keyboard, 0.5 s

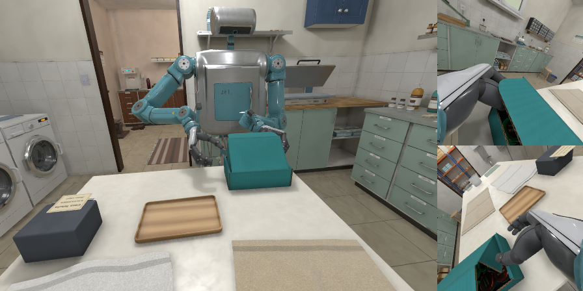R -21 277 655, 85 39 -37, -51 38 -77, 61, tips 15 9 124, 21 85 125, 4 85 125. L 226 291 698, -4 46 -89, -100 0 5, 0, tips 18 -38 123, 21 -51 125, 4 -52 125. Base. Camera 384, -1 35 94, 100 2 0

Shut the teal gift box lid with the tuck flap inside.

R> d9 f7 s36 i7 q14 l10 L> thumb -1 0 1
